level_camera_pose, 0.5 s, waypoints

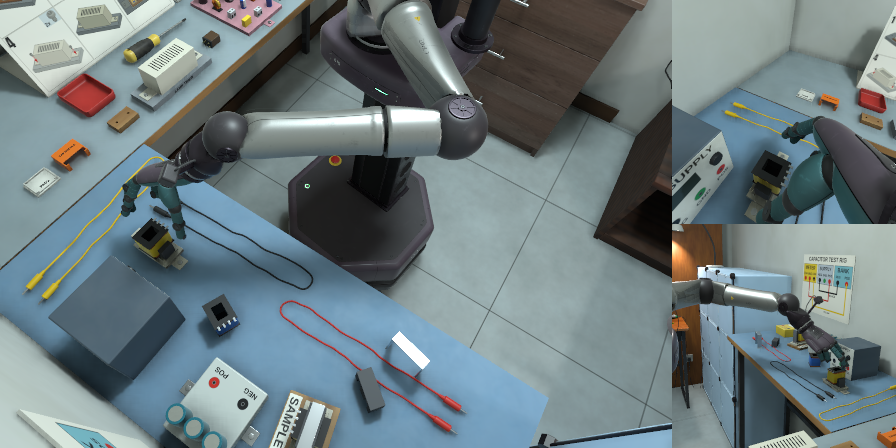R -283 741 410, -21 88 -43, -90 0 43, 96, tips 15 -10 124, 24 101 126, 7 102 125, -10 41 61, -21 39 55. Camera 839, 5 87 49, 100 -6 0
R429685352479588457410500543096t500500500i500500500m500500500r500500500l500500500

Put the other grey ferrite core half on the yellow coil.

R455676334509591460402500479096t500501500i500502500m500501500r500499505l500500504
